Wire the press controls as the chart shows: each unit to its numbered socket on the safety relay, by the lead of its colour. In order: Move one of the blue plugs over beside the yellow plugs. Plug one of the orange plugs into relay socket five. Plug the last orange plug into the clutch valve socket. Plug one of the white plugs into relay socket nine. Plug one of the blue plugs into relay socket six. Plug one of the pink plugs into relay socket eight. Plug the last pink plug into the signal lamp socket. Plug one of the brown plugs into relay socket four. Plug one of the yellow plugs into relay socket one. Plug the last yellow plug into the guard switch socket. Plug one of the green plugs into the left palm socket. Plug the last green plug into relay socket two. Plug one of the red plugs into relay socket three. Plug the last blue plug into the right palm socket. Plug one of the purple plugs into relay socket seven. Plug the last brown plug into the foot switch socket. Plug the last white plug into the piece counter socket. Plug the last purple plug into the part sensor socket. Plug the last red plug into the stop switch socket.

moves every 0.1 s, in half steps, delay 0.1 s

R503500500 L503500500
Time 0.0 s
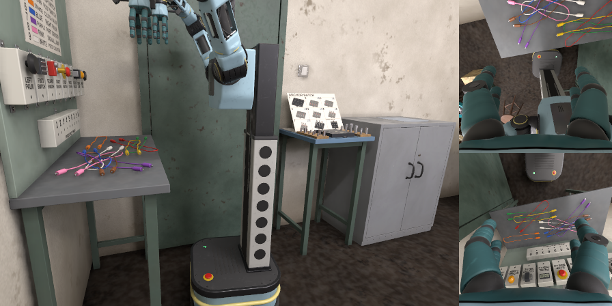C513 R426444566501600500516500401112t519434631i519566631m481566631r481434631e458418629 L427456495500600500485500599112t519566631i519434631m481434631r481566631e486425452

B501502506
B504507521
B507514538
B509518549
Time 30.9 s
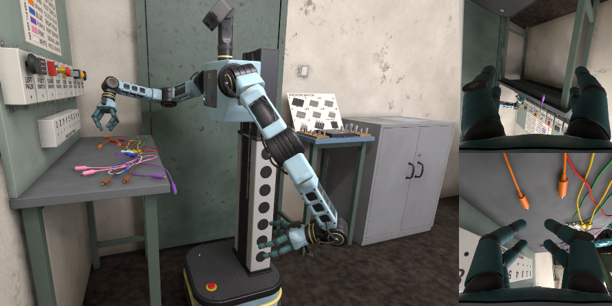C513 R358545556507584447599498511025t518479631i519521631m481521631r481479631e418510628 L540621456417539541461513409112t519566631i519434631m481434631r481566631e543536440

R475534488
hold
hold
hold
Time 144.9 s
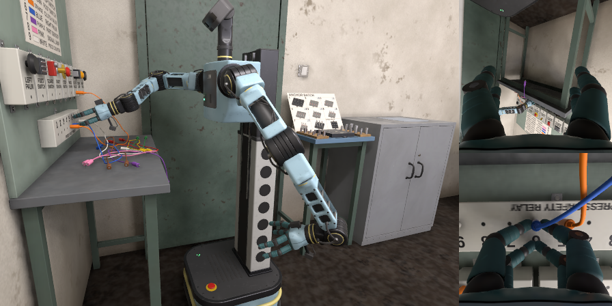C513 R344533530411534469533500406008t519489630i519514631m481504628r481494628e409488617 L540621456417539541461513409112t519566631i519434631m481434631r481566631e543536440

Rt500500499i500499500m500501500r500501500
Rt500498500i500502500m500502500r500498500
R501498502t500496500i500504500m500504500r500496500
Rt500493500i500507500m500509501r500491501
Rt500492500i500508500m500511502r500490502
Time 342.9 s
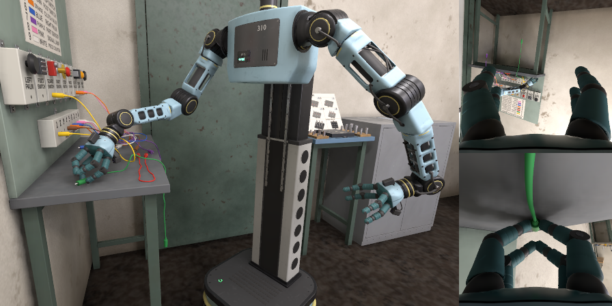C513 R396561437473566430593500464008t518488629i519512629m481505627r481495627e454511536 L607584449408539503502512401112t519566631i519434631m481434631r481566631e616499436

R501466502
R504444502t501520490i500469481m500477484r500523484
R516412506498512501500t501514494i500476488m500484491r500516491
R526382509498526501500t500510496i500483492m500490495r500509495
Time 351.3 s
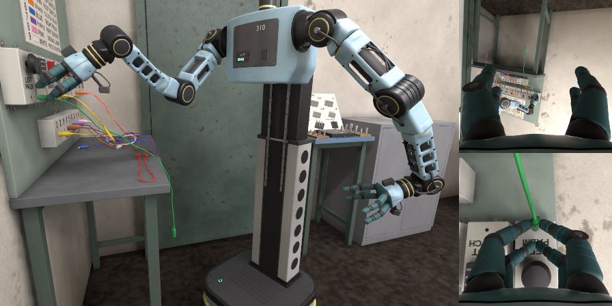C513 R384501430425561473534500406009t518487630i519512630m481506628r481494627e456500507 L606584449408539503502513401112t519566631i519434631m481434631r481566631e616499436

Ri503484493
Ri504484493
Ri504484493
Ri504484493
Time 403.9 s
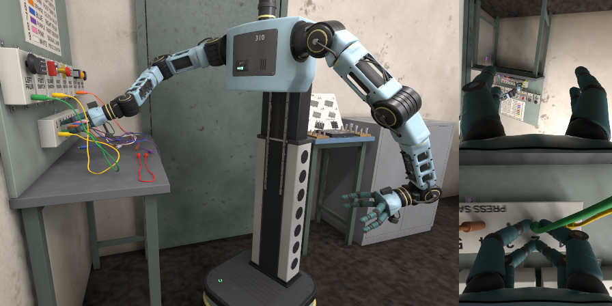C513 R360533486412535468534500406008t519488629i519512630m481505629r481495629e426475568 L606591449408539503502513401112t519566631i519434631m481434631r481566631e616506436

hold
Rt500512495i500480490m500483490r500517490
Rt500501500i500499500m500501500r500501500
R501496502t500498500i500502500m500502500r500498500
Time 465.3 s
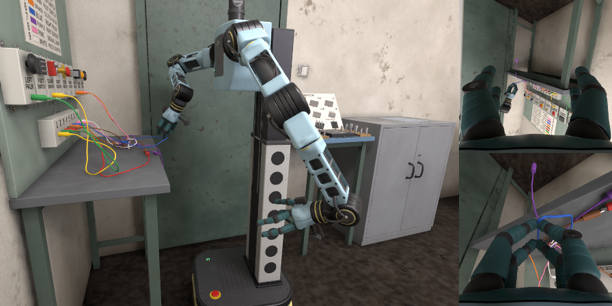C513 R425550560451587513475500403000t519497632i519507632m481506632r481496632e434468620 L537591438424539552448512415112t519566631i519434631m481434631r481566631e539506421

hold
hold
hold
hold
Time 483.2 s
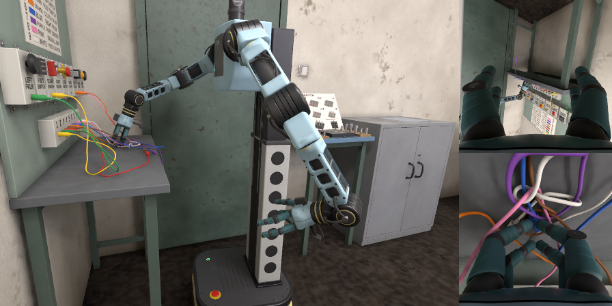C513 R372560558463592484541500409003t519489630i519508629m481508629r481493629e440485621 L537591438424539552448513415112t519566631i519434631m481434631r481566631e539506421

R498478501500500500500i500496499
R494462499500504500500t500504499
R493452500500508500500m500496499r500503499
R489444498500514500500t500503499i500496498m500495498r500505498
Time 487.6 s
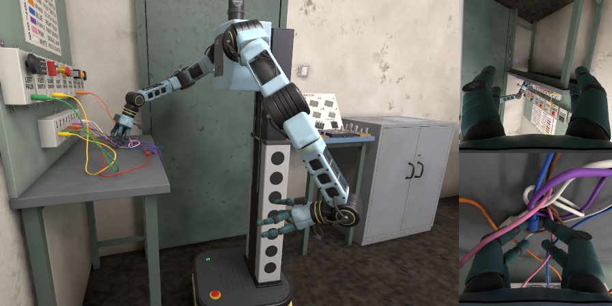C513 R372561557465590473562500422020t519482631i519518631m481518631r481482631e442486623 L537591438424539552448513415112t519566631i519434631m481434631r481566631e539506421

R502502506500500500500
R500500507500502500500
R500502507498504501500
R500504507500506503500
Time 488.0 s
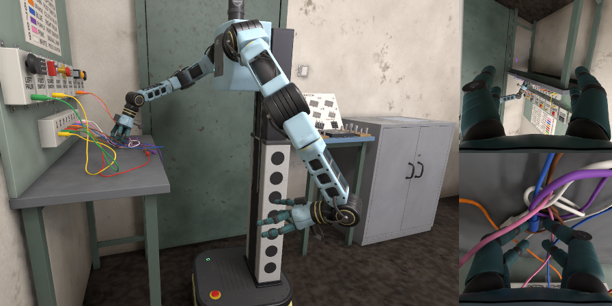C513 R372561557465590472562500421020t518483630i519519631m481518631r481482631e442486623 L537591438424539552448513415112t519566631i519434631m481434631r481566631e539506421

R500506507498506504500t501499501i500500499m500503501
R502508506498504504500i500499499
Rt501498501m500502501
R502506503500502503500m500501501
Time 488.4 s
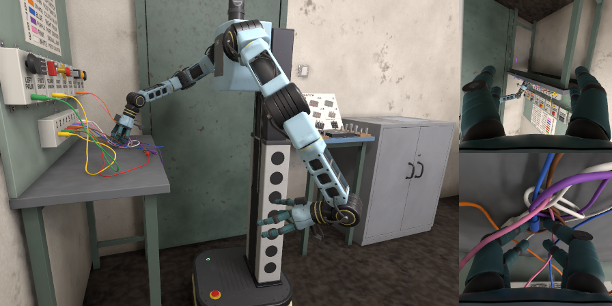C513 R371561558463589472559500419020t518483631i519519631m481520631r481482631e443486624 L537591438424539552448513415112t519566631i519434631m481434631r481566631e539506421

hold
hold
Ri500498500m500501500
Rm500501500
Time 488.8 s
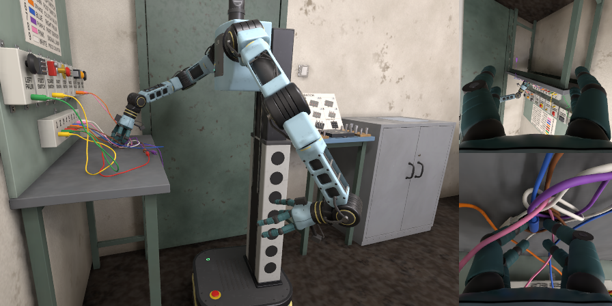C513 R371561558462588472558500419020t519482631i519519631m481519632r481482631e443486624 L537591438424539552448513415112t519566631i519434631m481434631r481566631e539506421

Rt500504500i500496500m500494499r500505500
R501506504
Rt500505500m500494499
Rt500499500i500496500m500495500r500505500
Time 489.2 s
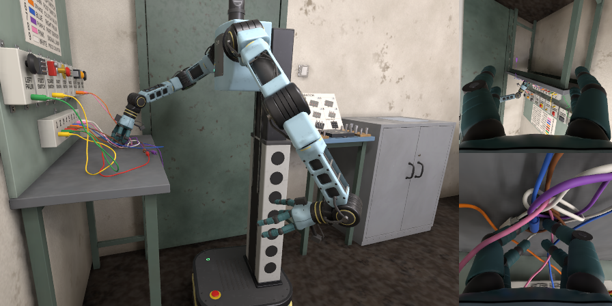C513 R371561558462588472558500419018t519484631i519518631m481516631r481485631e443486624 L537591438424539552448513415112t519566631i519434631m481434631r481566631e539506421

Ri500495500m500496500
hold
Rt500506498i500492497m500493497r500507497
Rt500517493i500478489m500479489r500520489
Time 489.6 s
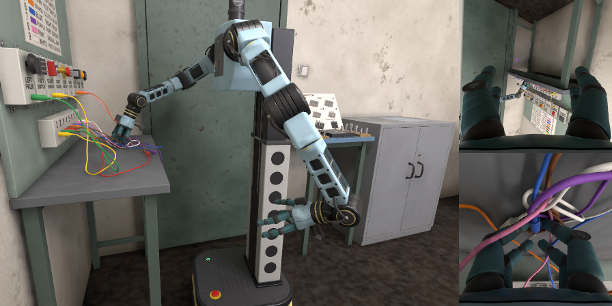C513 R372561558462588472558500419017t519484631i519517631m481511631r481489631e443486624 L538591438424539552448513415112t519566631i519434631m481434631r481566631e539506421

Rt500525487i500465479m500468478r500532478
Rt500525486i500464476m500469477r500531477
Rt500523487i500465477m500471478r500529478
Rr500529479
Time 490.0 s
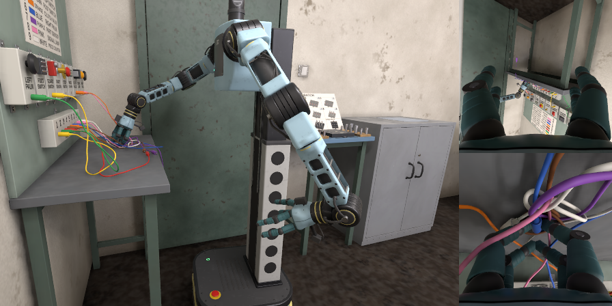C513 R371562558462588472558500419008t519489629i519514630m481505628r481495628e443486624 L537591438424539552448513415112t519566631i519434631m481434631r481566631e539506421

hold
R500504503
hold
hold
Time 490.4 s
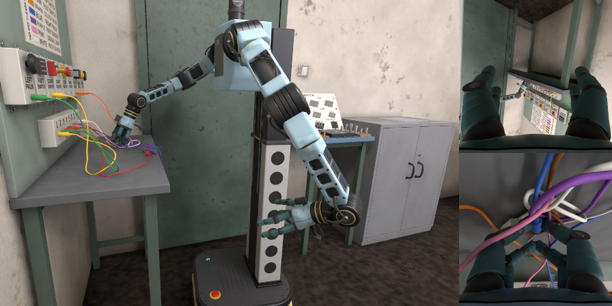C513 R371562558462588472558500419008t519490629i519514630m481505628r481495628e443486624 L537591438424539552448513415112t519566631i519434631m481434631r481566631e539506421

hold
hold
hold
hold
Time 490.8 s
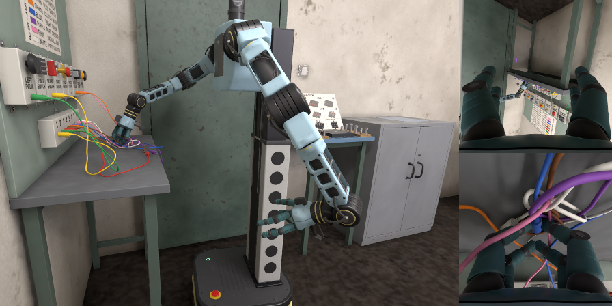C513 R371562558462588472558500419008t519490629i519514630m481505628r481495628e443486624 L537591438424539552448513415112t519566631i519434631m481434631r481566631e539506421

hold
R501494504
R501484504500504500500
R501474502
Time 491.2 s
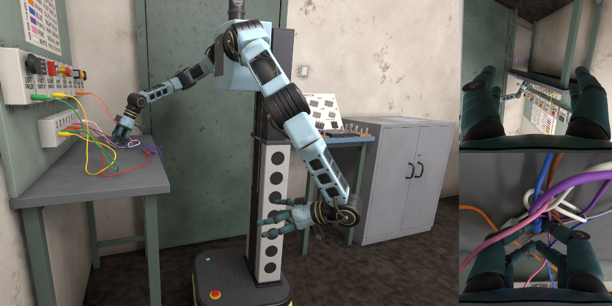C513 R371561558462588472558500419008t519490629i519514630m481505628r481495628e443486624 L537591438424539552448513415112t519566631i519434631m481434631r481566631e539506421

R500466500500506500500
R497456500500512500500
R493448500500520500500
R490442497500524500500
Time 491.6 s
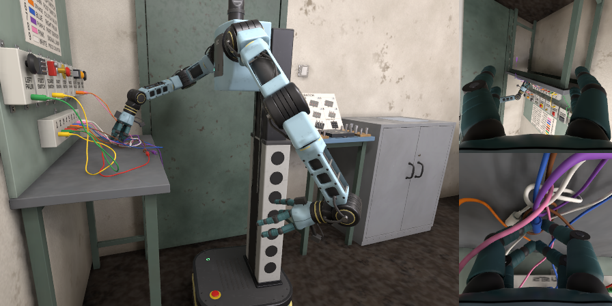C513 R371556558461588474555500416008t519490629i519514630m481505628r481495628e443484625 L537591438424539552448513415112t519566631i519434631m481434631r481566631e539506421

R488440496500526500500
R486440498500526500500
R486442498500526500500
R490460497500518500500
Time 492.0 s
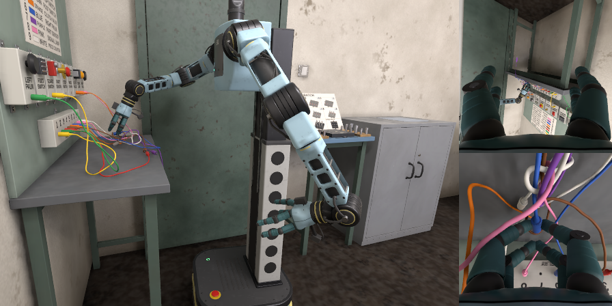C513 R369546558457588481541500409008t519490629i519514630m481505628r481495628e442482625 L537591438424539552448513415112t519566631i519434631m481434631r481566631e539506421

R496480498
hold
R501498502
hold
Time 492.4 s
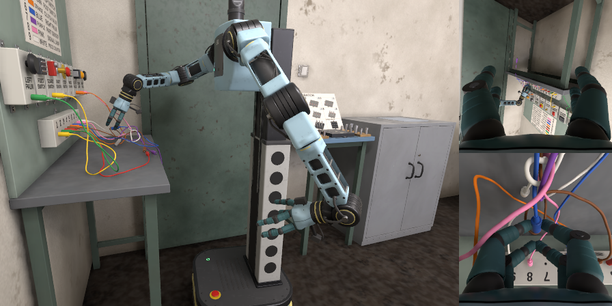C513 R367541558456588484534500406008t519490629i519514630m481505628r481495628e441481624 L537591438424539552448513415112t519566631i519434631m481434631r481566631e539506421

hold
hold
hold
hold
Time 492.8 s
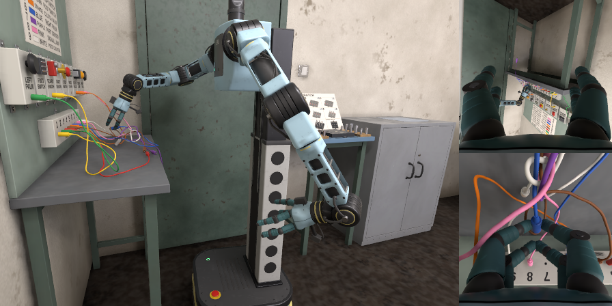C513 R367541558456588484534500406008t519490629i519514630m481505628r481495628e441481624 L537591438424539552448513415112t519566631i519434631m481434631r481566631e539506421

hold
hold
hold
hold
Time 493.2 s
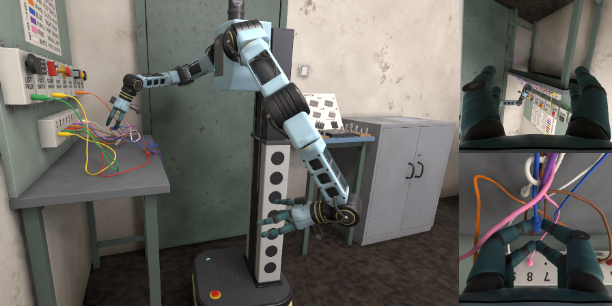C513 R367541558456588484534500406008t519490629i519514630m481505628r481495628e441481624 L537591438424539552448513415112t519566631i519434631m481434631r481566631e539506421

hold
hold
hold
hold
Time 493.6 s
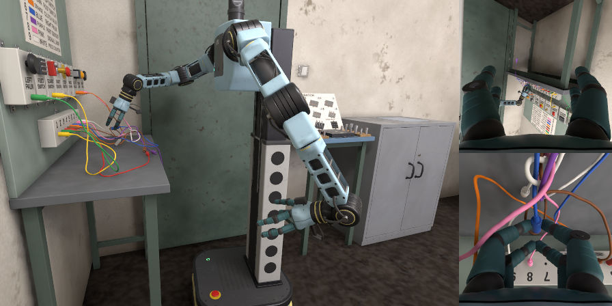C513 R367541558456588484534500406008t519490629i519514630m481505628r481495628e441481624 L537591438424539552448513415112t519566631i519434631m481434631r481566631e539506421

hold
hold
hold
hold
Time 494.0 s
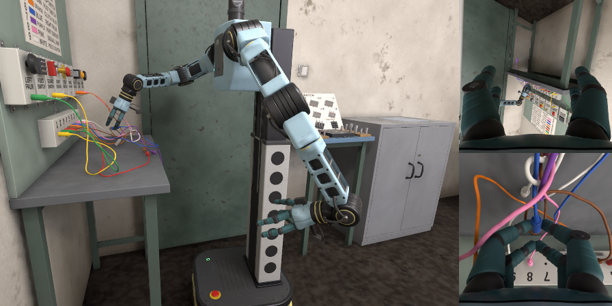C513 R367541558456588484534500406008t519490629i519514630m481505628r481495628e441481624 L537591438424539552448513415112t519566631i519434631m481434631r481566631e539506421

hold
hold
hold
hold
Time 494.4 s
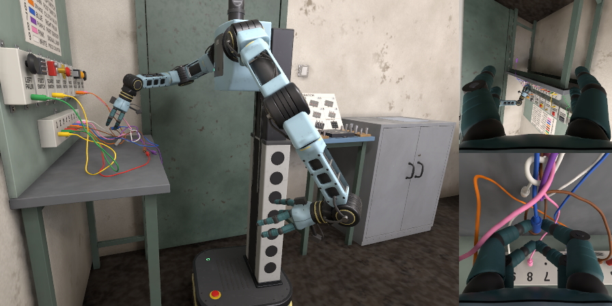C513 R367541558456588484534500406008t519490629i519514630m481505628r481495628e441481624 L537591438424539552448513415112t519566631i519434631m481434631r481566631e539506421

hold
hold
hold
hold
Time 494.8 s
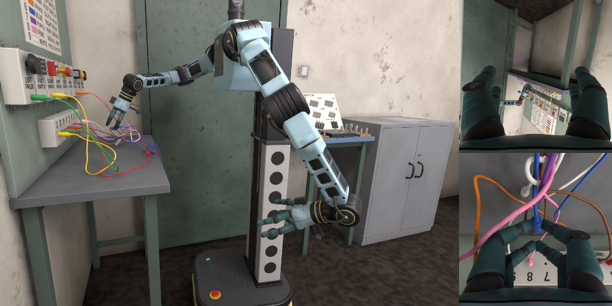C513 R367541558456588484534500406008t519490629i519514630m481505628r481495628e441481624 L537591438424539552448513415112t519566631i519434631m481434631r481566631e539506421

hold
hold
hold
hold
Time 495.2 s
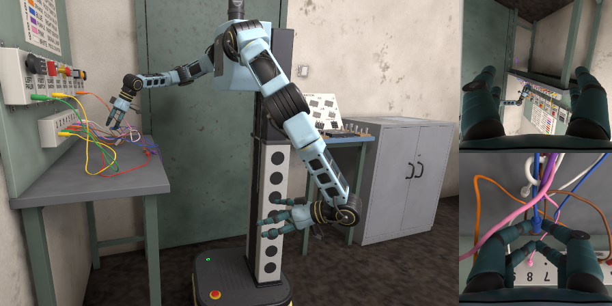C513 R367541558456588484534500406008t519490629i519514630m481505628r481495628e441481624 L537591438424539552448513415112t519566631i519434631m481434631r481566631e539506421

hold
hold
hold
hold
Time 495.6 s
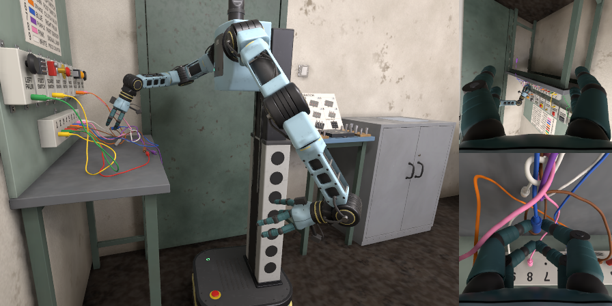C513 R367541558456588484534500406008t519490629i519514630m481505628r481495628e441481624 L537591438424539552448513415112t519566631i519434631m481434631r481566631e539506421

hold
R501502502506500484500e483492483
R504506502512500469500
R503508500516500457500
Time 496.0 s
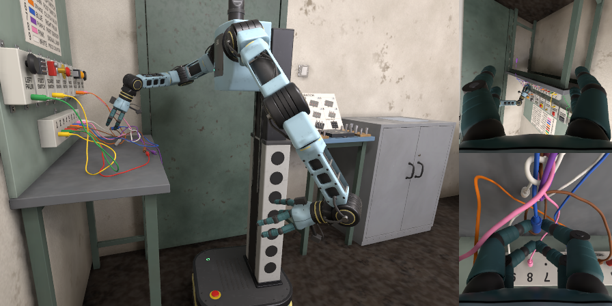C513 R368541558458590485534500406008t519490629i519514630m481505628r481495628e440481623 L537591438424539552448512415112t519566631i519434631m481434631r481566631e539506421

R504508499518500453500
R504508499517500451500
R506508501518500453500
R506508501518500453500
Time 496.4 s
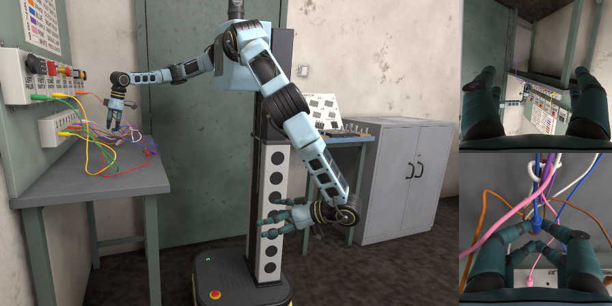C513 R369544558488599496534500406008t519490629i519514630m481505628r481495628e431480609 L537591438424539552448513415112t519566631i519434631m481434631r481566631e539506421

R507508500518500456500
R506504501511500470500
hold
R504500502502500496500
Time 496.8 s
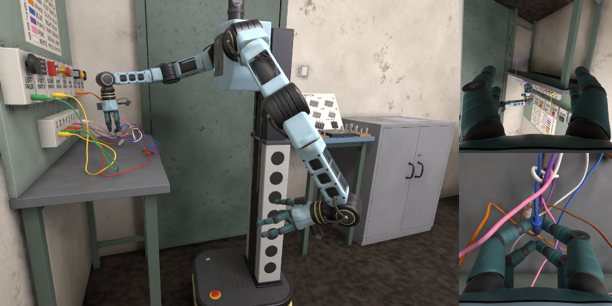C513 R370545558511599504534500406008t519490629i519514630m481505628r481495628e427480598 L537591438424539552448513415112t519566631i519434631m481434631r481566631e539506421

hold
R501500502
hold
hold
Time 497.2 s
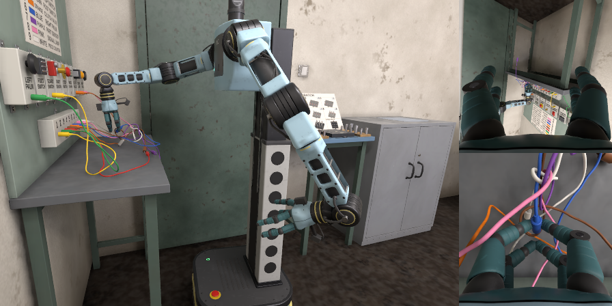C513 R370545558513599505534500406008t519490629i519514630m481505628r481495628e427480597 L537591438424539552448513415112t519566631i519434631m481434631r481566631e539506421

R501498502
hold
hold
hold
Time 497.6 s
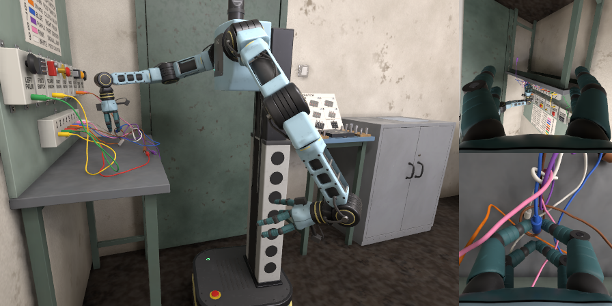C513 R370545558513599505534500406008t519490629i519514630m481505628r481495628e427479597 L537591438424539552448513415112t519566631i519434631m481434631r481566631e539506421

hold
hold
hold
hold
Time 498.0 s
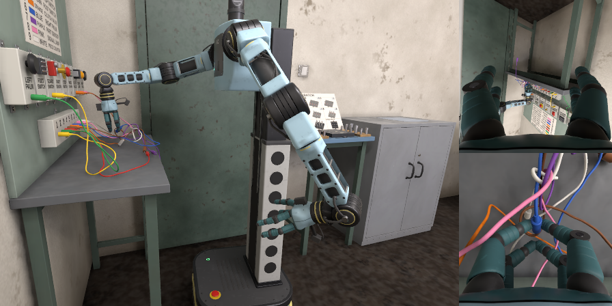C513 R370545558513599505534500406008t519490629i519514630m481505628r481495628e427479597 L537591438424539552448513415112t519566631i519434631m481434631r481566631e539506421

hold
hold
hold
hold
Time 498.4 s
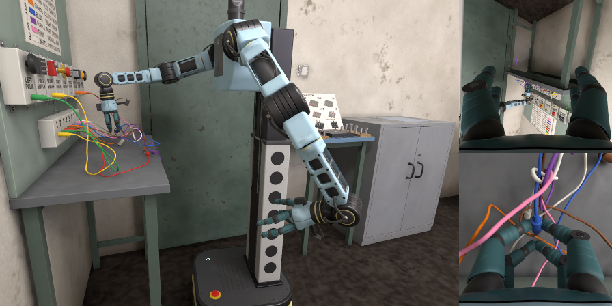C513 R370545558513599505534500406008t519490629i519514630m481505628r481495628e427479597 L537591438424539552448513415112t519566631i519434631m481434631r481566631e539506421

hold
hold
hold
hold
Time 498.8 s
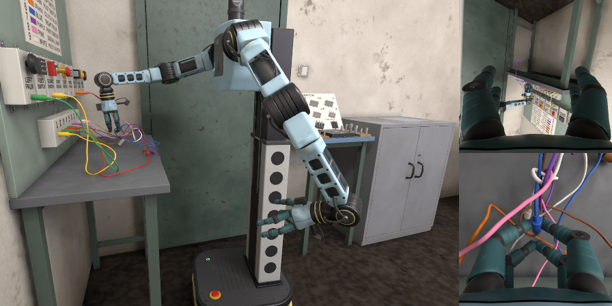C513 R370545558513599505534500406008t519490629i519514630m481505628r481495628e427479597 L537591438424539552448513415112t519566631i519434631m481434631r481566631e539506421

hold
hold
hold
hold
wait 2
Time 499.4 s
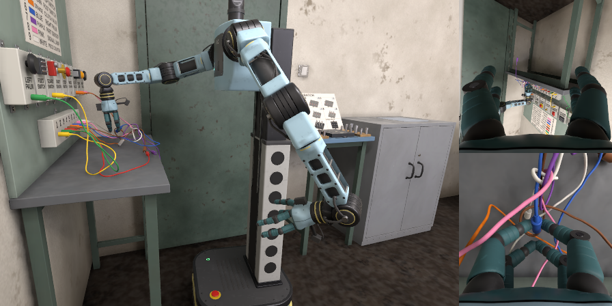C513 R370545558513599505534500406008t519490629i519514630m481505628r481495628e427479597 L537591438424539552448513415112t519566631i519434631m481434631r481566631e539506421

hold
hold
hold
hold
hold
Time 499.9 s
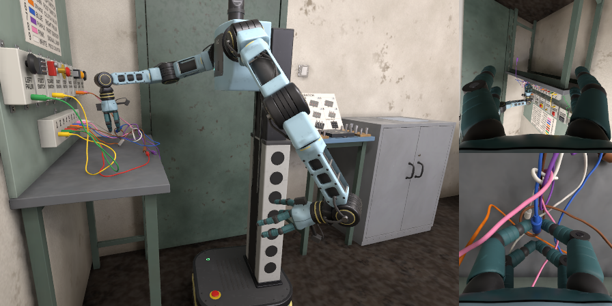C513 R370545558513599505534500406008t519490629i519514630m481505628r481495628e427479597 L537591438424539552448513415112t519566631i519434631m481434631r481566631e539506421

hold
hold
hold
hold
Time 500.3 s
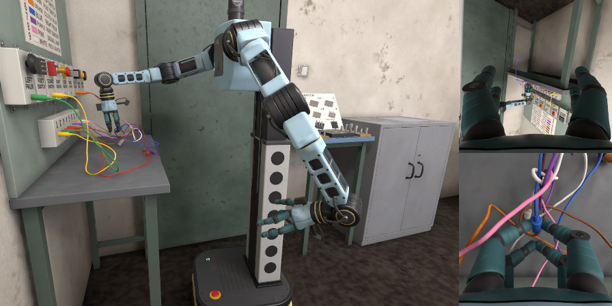C513 R370545558513599505534500406008t519490629i519514630m481505628r481495628e427479597 L537591438424539552448513415112t519566631i519434631m481434631r481566631e539506421

hold
hold
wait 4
R517494510503500493500
R529488516504500488500
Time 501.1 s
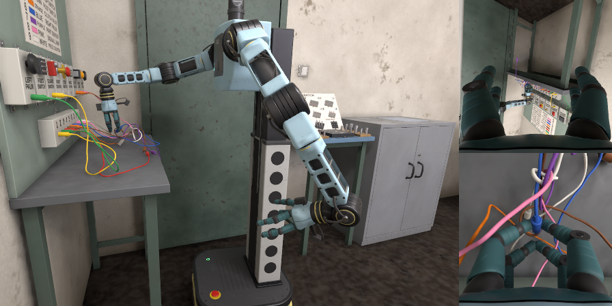C513 R370545558513599505534500406008t519490629i519514630m481505628r481495628e427479597 L537591438424539552448513415112t519566631i519434631m481434631r481566631e539506421

R530472518504500488500
R519456513
R511442509
R506442505500500497500
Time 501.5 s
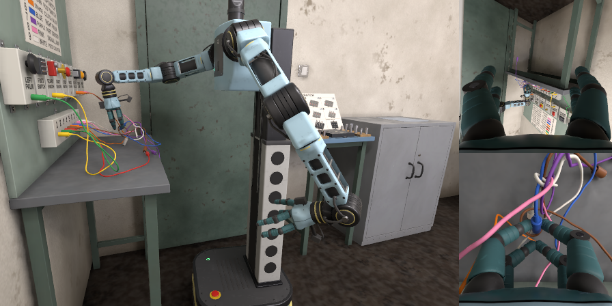C513 R374541561518598507534500406008t519490629i519514630m481505628r481495628e427478600 L537591438424539552448513415112t519566631i519434631m481434631r481566631e539506421

R503458505
R502478503
hold
hold
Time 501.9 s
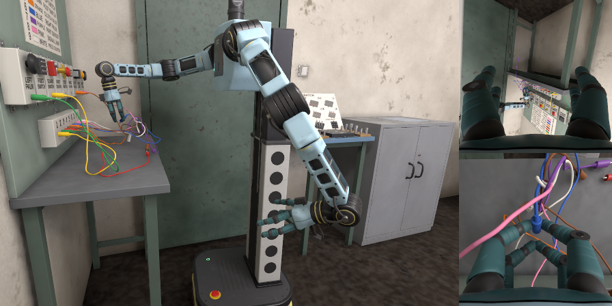C513 R375533561519598507534500406008t519490629i519514630m481505628r481495628e427476602 L537591438424539552448513415112t519566631i519434631m481434631r481566631e539506421

hold
hold
hold
hold
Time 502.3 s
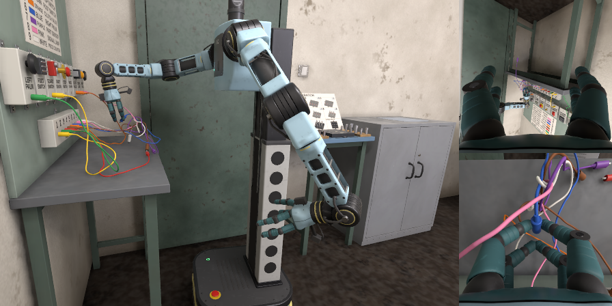C513 R375533561520598507534500406008t519490629i519514630m481505628r481495628e427476601 L537591438424539552448513415112t519566631i519434631m481434631r481566631e539506421

hold
hold
hold
hold
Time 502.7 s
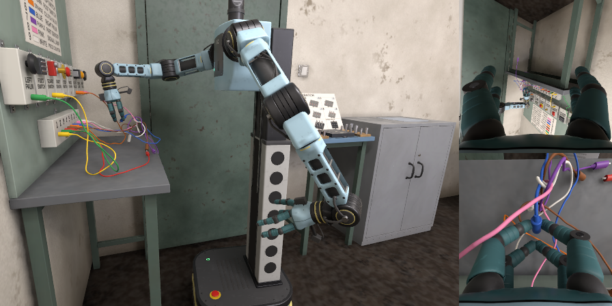C513 R375533561520598507534500406008t519490629i519514630m481505628r481495628e427476601 L537591438424539552448513415112t519566631i519434631m481434631r481566631e539506421

hold
hold
hold
hold
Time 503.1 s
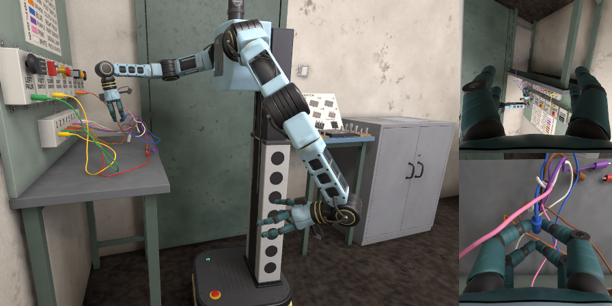C513 R375533561520598507534500406008t519490629i519514630m481505628r481495628e427476601 L537591438424539552448513415112t519566631i519434631m481434631r481566631e539506421

hold
hold
hold
hold
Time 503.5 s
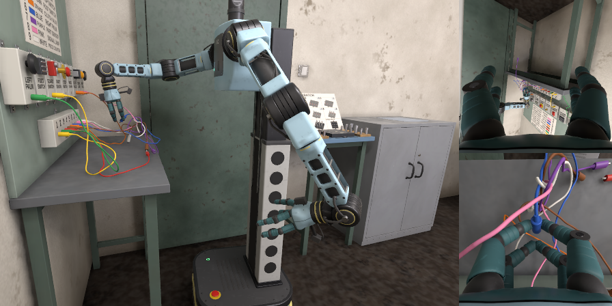C513 R375533561520598507534500406008t519490629i519514630m481505628r481495628e427476601 L537591438424539552448513415112t519566631i519434631m481434631r481566631e539506421

hold
hold
hold
hold
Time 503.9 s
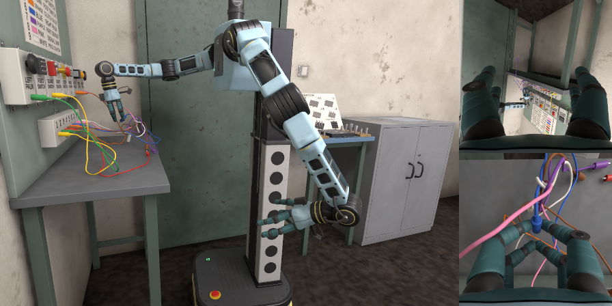C513 R375533561520598507534500406008t519490629i519514630m481505628r481495628e427476601 L537591438424539552448513415112t519566631i519434631m481434631r481566631e539506421

hold
hold
hold
hold
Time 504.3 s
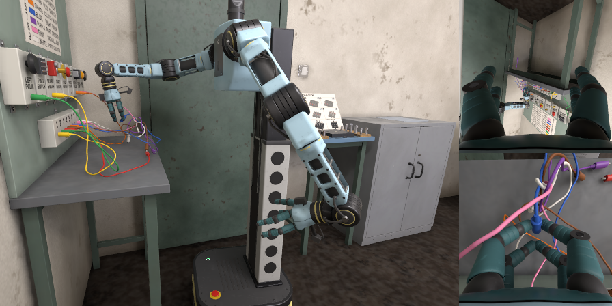C513 R375533561520598507534500406008t519490629i519514630m481505628r481495628e427476601 L537591438424539552448513415112t519566631i519434631m481434631r481566631e539506421

hold
hold
hold
hold
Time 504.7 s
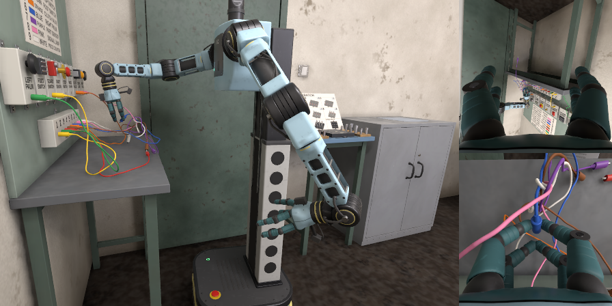C513 R375533561520598507534500406008t519490629i519514630m481505628r481495628e427476601 L537591438424539552448513415112t519566631i519434631m481434631r481566631e539506421

hold
hold
hold
hold
